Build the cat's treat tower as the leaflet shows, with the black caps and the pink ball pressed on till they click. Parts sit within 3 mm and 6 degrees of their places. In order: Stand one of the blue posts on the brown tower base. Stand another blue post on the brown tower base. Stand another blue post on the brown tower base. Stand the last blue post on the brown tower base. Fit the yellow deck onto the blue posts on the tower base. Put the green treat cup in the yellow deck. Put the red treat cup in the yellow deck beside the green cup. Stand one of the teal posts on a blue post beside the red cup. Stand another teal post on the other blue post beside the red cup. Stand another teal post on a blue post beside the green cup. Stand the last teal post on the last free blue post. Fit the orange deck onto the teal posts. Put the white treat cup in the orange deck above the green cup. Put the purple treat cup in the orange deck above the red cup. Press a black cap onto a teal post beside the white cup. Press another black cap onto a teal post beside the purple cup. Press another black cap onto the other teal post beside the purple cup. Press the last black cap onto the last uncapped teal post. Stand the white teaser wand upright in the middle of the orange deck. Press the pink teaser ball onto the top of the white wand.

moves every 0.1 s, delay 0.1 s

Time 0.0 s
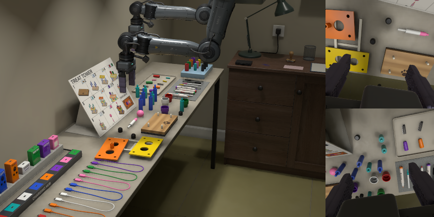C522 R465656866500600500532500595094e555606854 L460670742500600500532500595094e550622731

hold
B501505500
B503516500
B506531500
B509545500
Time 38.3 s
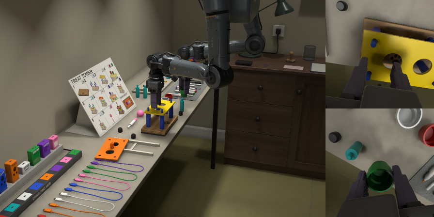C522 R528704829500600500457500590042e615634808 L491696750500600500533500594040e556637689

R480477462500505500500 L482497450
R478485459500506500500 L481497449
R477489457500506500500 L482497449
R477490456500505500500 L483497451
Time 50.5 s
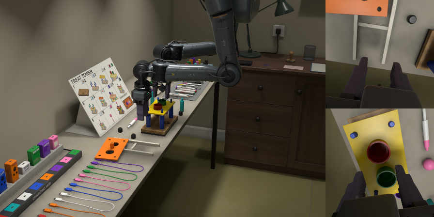C522 R499689766496600499409497542045e578637808 L478693711500600500533500594040e567636694

R521506532498517505500
R520508532497517505500
R520508532497516505500
R520508531497516505500
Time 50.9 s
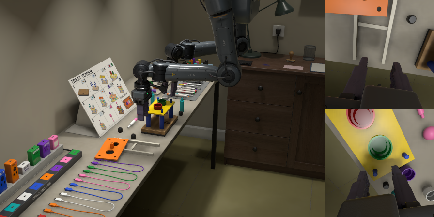C522 R508692781488599497424493564040e594638819 L478693711500600500533500594040e567636694

R520508531497517505500
R520508532496517505500
R520507532496516504500e541488499
R521507531496516504500
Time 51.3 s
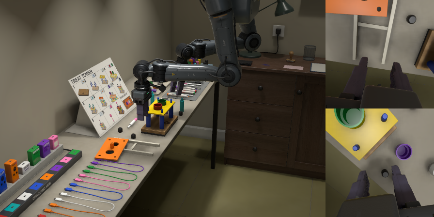C522 R517695795480598496443492582040e611634827 L478693711500600500533500594040e567636694

R520508530495516505500
R519508532495516505500
R519508532495516505500
R518509530495516504500
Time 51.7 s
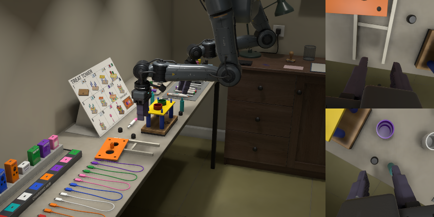C522 R526698809472596494465496594040e628628818 L478693711500600500533500594040e567636694

R512513521496512503500
R503516511498507502500
R499511505499503501500
hold
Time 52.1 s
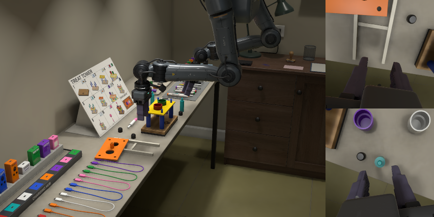C522 R530704817467594494480500598040e633625808 L478693711500600500533500594040e567636694

hold
hold
R496509499
R493519498500500499500
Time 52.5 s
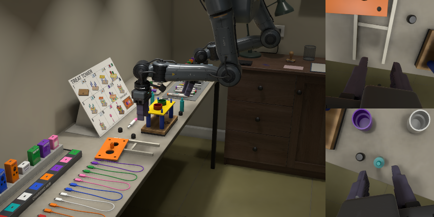C522 R530705817467594494481500598040e633625808 L478693711500600500533500594040e567636694

R491524498
R491526498
R492523499
R494517499
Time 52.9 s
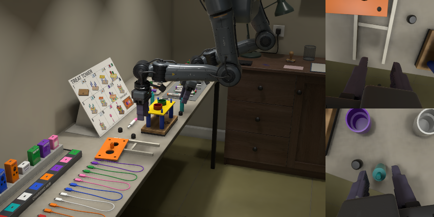C522 R526716816468595493481500598040e627629810 L478693711500600500533500594040e567636693

R497510499
hold
hold
R500499500500500500478
hold
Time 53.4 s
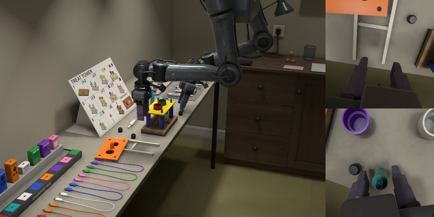C522 R524719816468594493481500598040e624630811 L478693711500600500533500594040e567636694

hold
hold
hold
hold
R500498500
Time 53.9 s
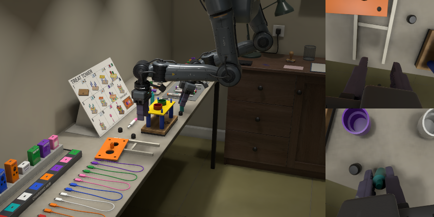C522 R525719816468594493481500598021e624630811 L478693711500600500533500594040e567636694

R502486498
R502472494500499500497
R495465484500497500500
R484463473500496500500
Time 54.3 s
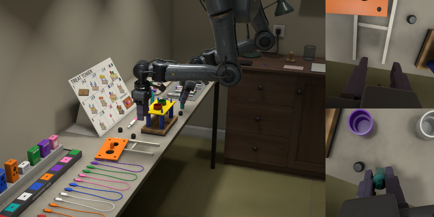C522 R525713814468594493480500598021e627629810 L478693711500600500533500594040e567636694

R477464467500496500500
R476466466500496500500
R475468465500496500500
R474469464500495500500
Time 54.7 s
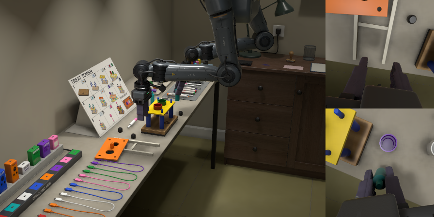C522 R517697801468594491474500597021e623631813 L478693711500600500533500594040e567636694

R473471463500495500500
R473476461500495500500
R471482459500495500500
R470487457499496500500
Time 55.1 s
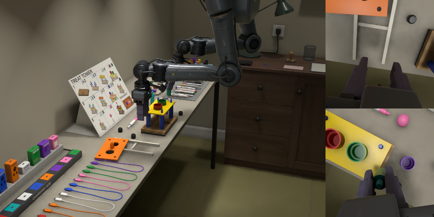C522 R505684785469595490467499594021e607636821 L478693711500600500533500594040e567636693

R469493455499496500500
R470498455500495500500
R469499456500495501500
R470501459499496501500
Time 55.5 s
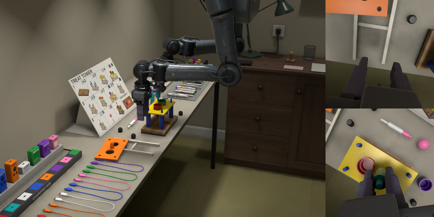C522 R492681765470595488461499592021e586638816 L478693711500600499533501594040e567636693

R479509470499497500500
R489515482499498500500
R496511494500499500500
R500504499
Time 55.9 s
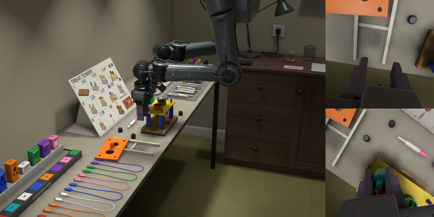C522 R482685751470594485456500590021e575637807 L478693711500600499533501594040e567636693

hold
hold
hold
hold
R500500501
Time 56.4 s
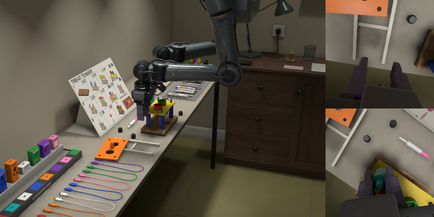C522 R482686751470594486456500590021e575637807 L478693711500600500533500594040e567636694

hold
hold
hold
R500504500
R500508500
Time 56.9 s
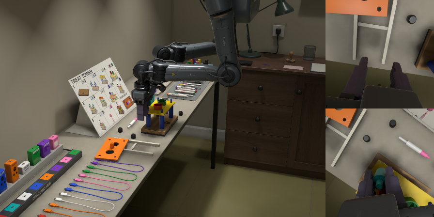C522 R482686751470594486456500590021e575637807 L478693711500600500533500594040e567636694

R500509500
R500509500
R500511500
R500512500
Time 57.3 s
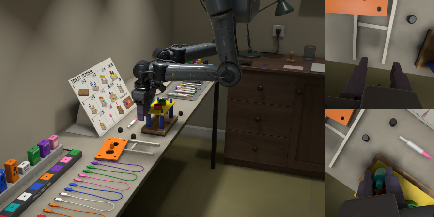C522 R482689751470594486456500590021e575637806 L478693711500600500533500594040e567636694

R500507500
hold
R500501501
hold
R500501501500500500515
hold
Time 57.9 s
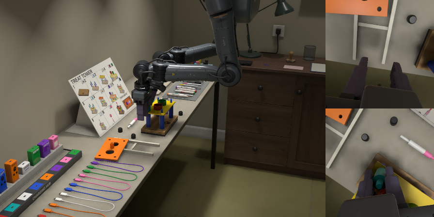C522 R482692751470594485456500590021e576637806 L478693711500600500533500594040e567636694

hold
hold
hold
hold
R500497500
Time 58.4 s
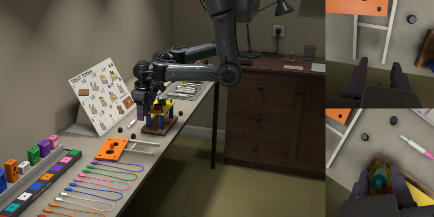C522 R482693751470594485456500590036e576637806 L478693711500600500533500594040e567636694

R500485500
R500471502
R500462510
R501462521500499499504
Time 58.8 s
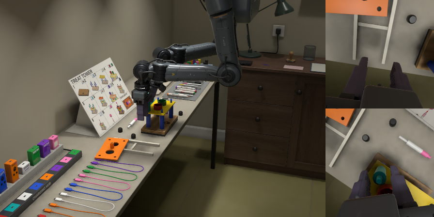C522 R482686752470594485456500590036e576637807 L478693711500600500533500594040e567636694

R502480536501500498500
R503502548501500497500
R504514552501500497500
R504518550501500498500
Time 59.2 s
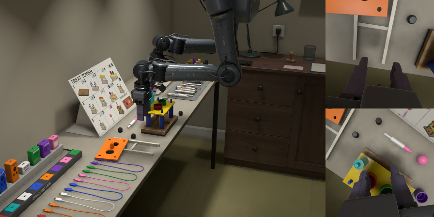C522 R483677767473595486456500590036e581638809 L478693711500600500533500594040e567636694

R503520550502500498500
R503519551502500497500
R503519551502500497500
R504519550502500498500
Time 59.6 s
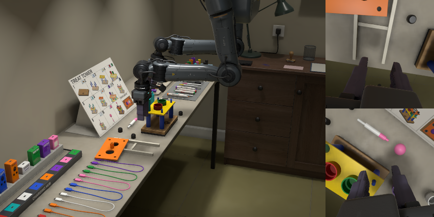C522 R484685789476596488456500590040e587638807 L478693711500600500533500594040e567636694

R504519550502500498500
R503519551501500497500
R502518551501501497500
R503518550502500498500
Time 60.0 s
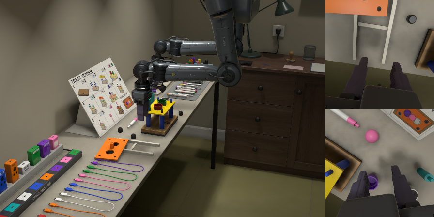C522 R486694812480597489455501590040e586637805 L478693711500600500533500594040e567636694

R504519551502500498500
R504518549502500498500
R502514540502500498500
R502510529
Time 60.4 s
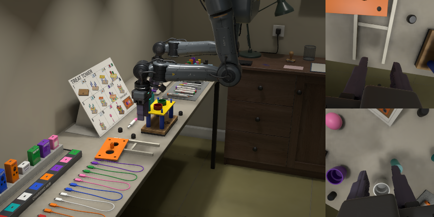C522 R487702834483598491456500590040e581637809 L478693711500600500533500594040e567636694

R501506515
hold
R500500500
hold
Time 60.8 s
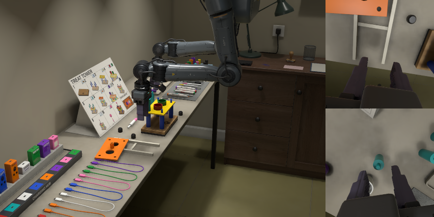C522 R487705842484598492455500590040e578637812 L478693711500600500533500594040e567636694

R500501500
R499509499500501499500
R497517498e495500503
R496523498
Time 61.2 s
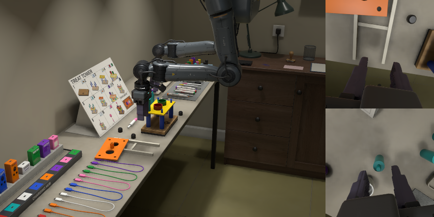C522 R487708842485599493456500590040e578637812 L478693711500600500533500594040e567636694

R496525497
R497522499
R497517499
R498509499
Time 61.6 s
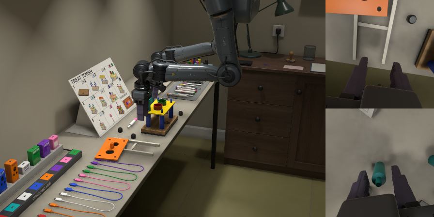C522 R486718841485599493456500590040e575637815 L478693711500600500533500594040e567636694

hold
hold
R500500500500500500478
R500500500
hold
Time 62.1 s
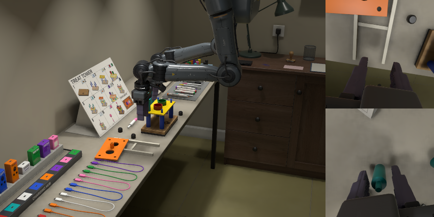C522 R485719841485599493456500590040e574637815 L478693711500600500533500594040e567636694

hold
hold
hold
R500498499
R502487498
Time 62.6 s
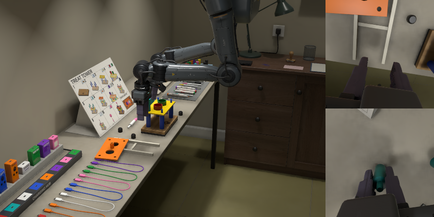C522 R485719841485599493456500590021e574637815 L478693711500600500533500594040e567636694

R504475494
R506470481
R506470468
R506472460
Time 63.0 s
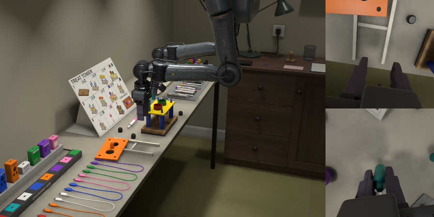C522 R487708835485599493456500590021e579638812 L478693711500600500533500594040e567636694

R505475457
R505476457
R505476457
R505477456
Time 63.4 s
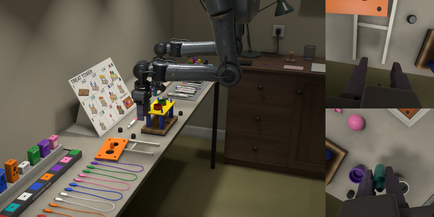C522 R490697816485599493456500590021e587638808 L478693711500600500533500594040e567636694

R505477456
R505478456
R505479455
R505482454
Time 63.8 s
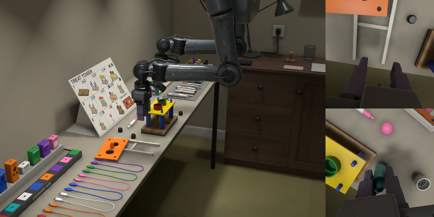C522 R492687796485599493456500590021e590638810 L478693711500600500533500594040e567636694

R505486452
R505490451
R506493450
R506497451
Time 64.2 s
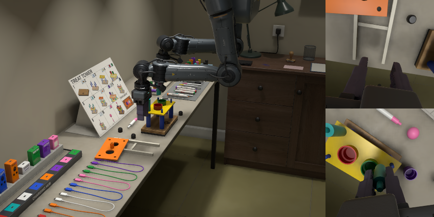C522 R495681775485599493457500590021e587638814 L478693711500600500533500594040e567636693

R506499451499499500500
R506500450
R505503453
R503510468
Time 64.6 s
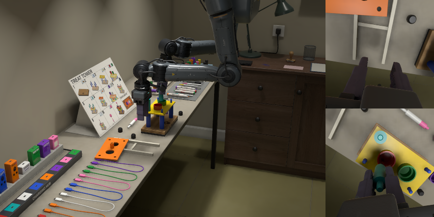C522 R498681753485599493456500590021e579638812 L478693711500600499533501594040e567636693

R502515483
R502511493
R501504498
hold
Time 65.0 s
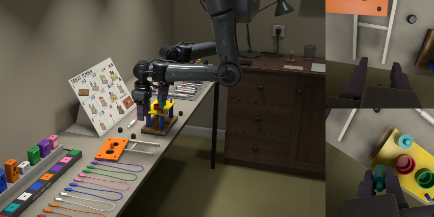C522 R499686746485599492456500590021e576637808 L478693711500600500533500594040e567636693

hold
R500504501501500500500
R500508501
R500509501
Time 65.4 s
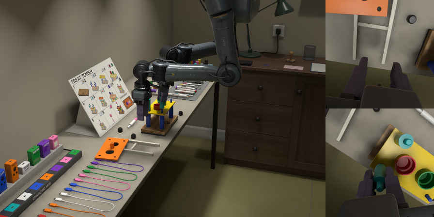C522 R499687746485599493456500590021e576637808 L478693711500600500533500594040e567636694

R500509500
R500511500
R500512500
R500508500
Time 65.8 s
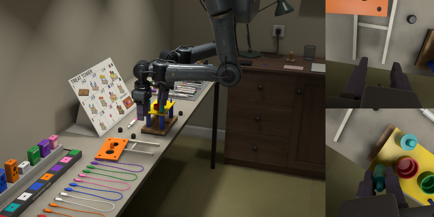C522 R499692746485599493456500590021e576637808 L478693711500600500533500594040e567636694

R500503500
hold
hold
R500501501500500500515
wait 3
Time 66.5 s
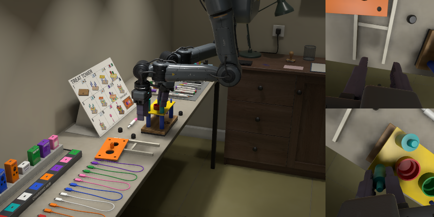C522 R499693746485599493456500590021e576637808 L478693711500600500533500594040e567636694

hold
hold
R500492500
R500479500
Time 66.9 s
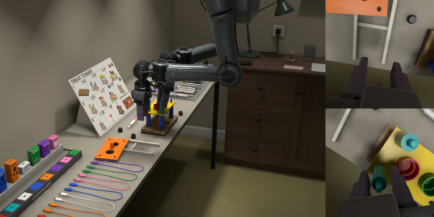C522 R499693746485599493456500590036e576637808 L478693711500600500533500594040e567636694

R499467504
R498459511500502500500
R495467524500504499504
R492486539500505498500
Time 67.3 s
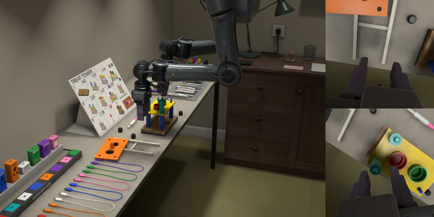C522 R498678750485599493458500591036e576637810 L478693711500600500533500594040e567636694

R491503548501505497500
R491511550501506497500
R490513550500506498500
R491514550500506498500
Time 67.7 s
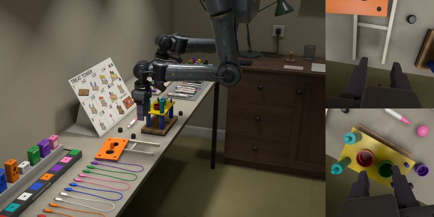C522 R494679771488599495466501594040e580638813 L478693711500600500533500594040e567636694

R491514550501507498500
R490514550501507499500
R490514550501506498500
R491514549501506498500
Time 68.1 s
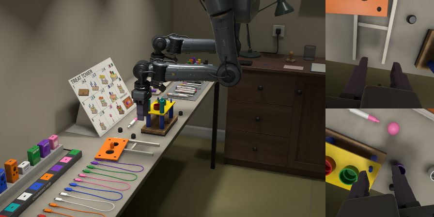C522 R489685793491599496475502597040e583638813 L478693711500600500533500594040e567636694

R490513549500506499500
R490514550500506498500
R490514550501506498500
R490513550501506498500
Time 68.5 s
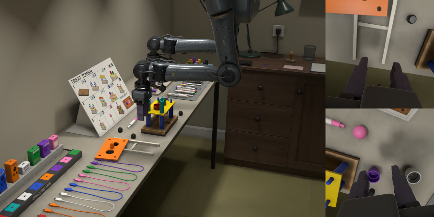C522 R485692815494600496484503599040e580638812 L478693711500600500533500594040e567636694

R491513550501506498500
R491513549501507498500
R490514550501507498500
R490514550502506499500
